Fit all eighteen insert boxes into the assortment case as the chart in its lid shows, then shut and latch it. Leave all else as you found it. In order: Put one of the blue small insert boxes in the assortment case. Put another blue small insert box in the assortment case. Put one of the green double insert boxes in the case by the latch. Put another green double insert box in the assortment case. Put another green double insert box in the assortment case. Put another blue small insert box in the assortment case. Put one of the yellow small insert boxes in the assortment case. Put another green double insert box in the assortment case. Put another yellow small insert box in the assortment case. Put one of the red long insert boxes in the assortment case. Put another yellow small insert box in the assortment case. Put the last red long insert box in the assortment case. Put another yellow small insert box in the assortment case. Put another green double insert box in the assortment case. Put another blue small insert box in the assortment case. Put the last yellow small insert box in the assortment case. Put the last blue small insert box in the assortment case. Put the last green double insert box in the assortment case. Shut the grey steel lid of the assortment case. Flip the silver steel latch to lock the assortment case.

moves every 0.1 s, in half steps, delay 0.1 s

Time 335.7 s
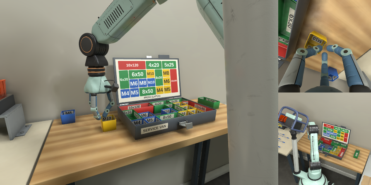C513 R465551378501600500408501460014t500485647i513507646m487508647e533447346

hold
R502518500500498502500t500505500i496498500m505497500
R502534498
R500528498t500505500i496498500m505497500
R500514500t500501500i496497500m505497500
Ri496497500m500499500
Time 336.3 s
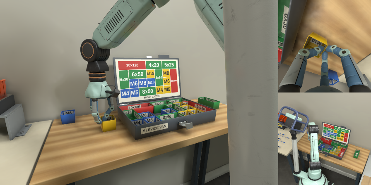C513 R465556377500600500409500459006t500489647i510506647m491505647e532448346

R500504500i495497499
R500502500t500505498i495497497m506496497
R500498500t500514493i487492490m517490489
R500478500t500521488i479487483m525485481
R500456500t500522486i476485480m526485479
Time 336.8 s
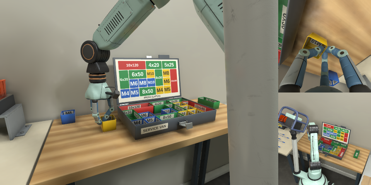C513 R465557377500600500409500459001t500489647i506504646m494504647e532448346

R500436500t500521487
R504426502
R515440507502500500500
R529460514
R552476526504500500500
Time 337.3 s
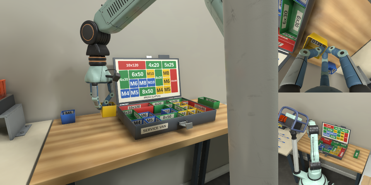C513 R467541378500600501409500459000t500491646i505504646m495504646e538444343

R575486537506500502500
R591494542506500502500
R597498545506502500500
R602500547506502500500
R602500547508500499500
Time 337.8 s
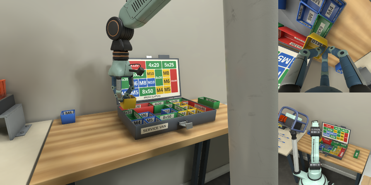C513 R488537388498600506409501460000t500491646i505504646m495504646e552438339

R602500549508500499500
R602502547508500499500
R595504543506500500500
R583508540506500500500
R558514530
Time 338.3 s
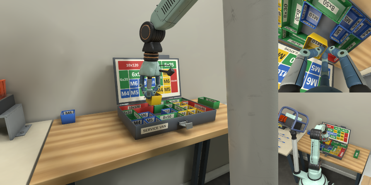C513 R515538401497599512409502460000t500491646i505504646m495504646e563435333

R533518516504500498500
R512514505
hold
hold
hold
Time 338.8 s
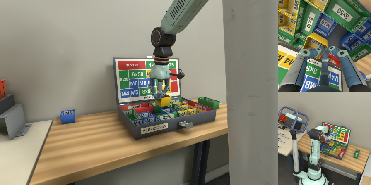C513 R524541405498599514409504459000t500491646i505504646m495504646e563435333

R498506502504502500500
R496514502506502500500
R498518500
R500518500
R502512498
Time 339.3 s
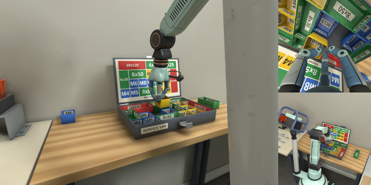C513 R524543406498599517408505460000t500491646i505504646m495504646e563435333

R502506496
hold
R500502498498500498500
R498506504490500495500
R497514510479500491500
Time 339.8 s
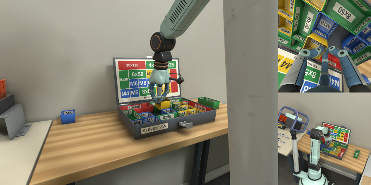C513 R524545405499599516408505460000t500491646i505504646m495504646e562435334

R499532512481500491500
R501548510490500495500
R502540504
R502524500
hold
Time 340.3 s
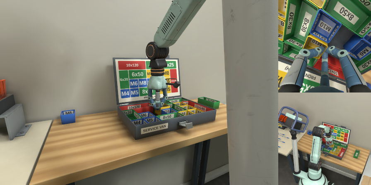C513 R524554407504600504409506460000t500491646i505504646m495504646e556439345

R500502500
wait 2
Rt500511494i487492491m514492491
Rt500501500i499500500m501500500
Rt500498500i502501500m498501500
Rt500496500i503502500m497502500
Rt500494499i505502499m494503499
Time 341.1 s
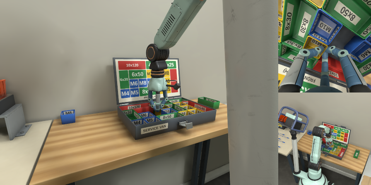C513 R524555407504600504409506460003t500489647i507505646m493505647e556439346

Ri505502500m494502500
Rt500498500
Ri503501501
R498488500
R494466498t500501500
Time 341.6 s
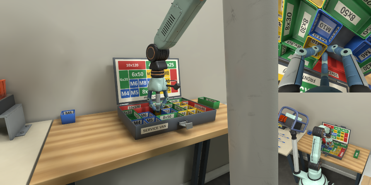C513 R524555407504600504409506460015t500484646i512508646m487508647e556439346

R488456497
R482462495498500500500
R460472495
R425482491
R399492487
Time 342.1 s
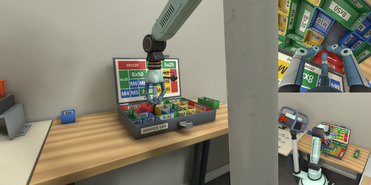C513 R519546406504600504409505460015t500484646i513508646m487508647e557438342

R385498484498500502500
R380502482
R378502483
R378502483498500502500
R379502485498500504500
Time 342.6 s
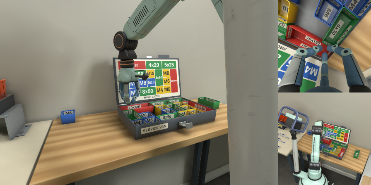C513 R488545402504600503409505460015t500485646i513508646m487508647e544444349

R381500484498500504500
R380500482
R378502483
R379502485498500504500
R381502484
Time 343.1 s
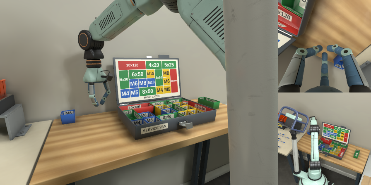C513 R454545397503600502408503460015t500485646i513508646m487508647e523457354

R381502484
R389506486
R405514489498500504500
R433522493
R462530497
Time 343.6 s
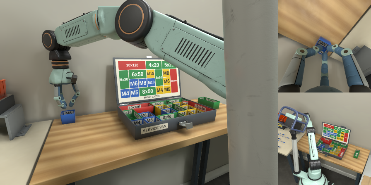C513 R423546393501600500408501460015t500485646i513508646m487508647e501482355

R482524499
R494512500
R500502500
hold
hold
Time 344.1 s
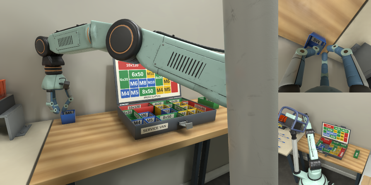C513 R418551392500600500408500460015t500485646i513508646m487508647e496490355

R500518500t500504500i496498500m504497500
R500534500
R500528500500502500500t500505500i496497500m505497500
R500516500t500505500i496497500m505498500
R500506500t500499500i496497500m501500500
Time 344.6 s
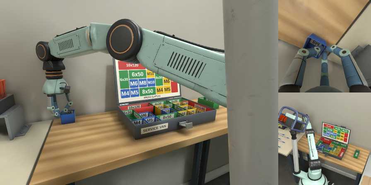C513 R418556392500600500408500461007t500488647i510506647m490505647e496490355

Rt500499500i495497500
Rt500505498i496497497m505496497
R500496500t500514493i486492490m515490490
R500474500t500521488i478487482m524486482
R500450500t500522487i476485480m525485480
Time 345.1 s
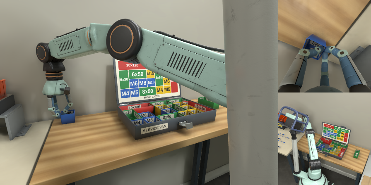C513 R418556392500600500408500461001t500490647i506504646m493504646e496490355

R502432500500504500500
R508426497500512500500
R523442490500518500500
R543462483500524498500
R568478473500532498500
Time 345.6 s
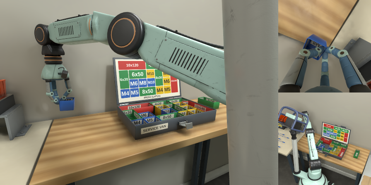C513 R420540391500600500405500468000t500491646i505504646m495504646e499484354

R592490465500540498500
R610496472500546498500
R619500482500550498500
R624500495500552496500
R623500507500550496500
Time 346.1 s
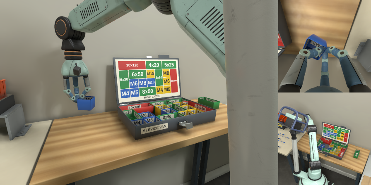C513 R446537384500600500400500508000t500491646i505504646m495504646e522455348

R621502515498550496500
R624500521498552496500
R622500527498552496500
R621500532500552496500
R619500534500550496500
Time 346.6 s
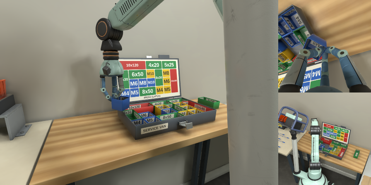C513 R480537389501600499416502554000t500491646i505504646m495504646e545442344

R617500534498550498500
R615502532498550498500
R604508529500546496500
R576516523500534496500
R541522513500522498500
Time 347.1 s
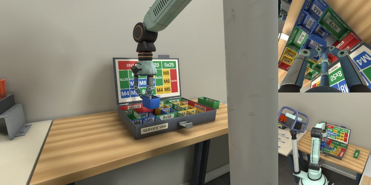C513 R512538397501600497450503587000t500491646i505504646m495504646e558437338

R519518507500512498500
hold
hold
hold
R498516500500500498500
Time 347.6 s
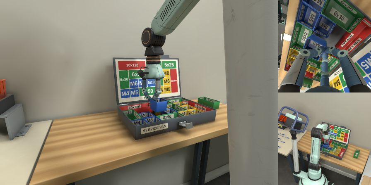C513 R517541399502600496460504591000t500491646i505504646m495504646e559437339

R498532500498500498500
R500536500
R502534498
R502534496
R502534496
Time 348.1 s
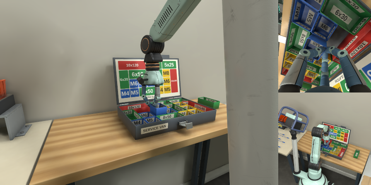C513 R517549399503600495460505591000t500491646i505504646m495504646e557438343

R502528498
R500518500
R500510500
hold
hold
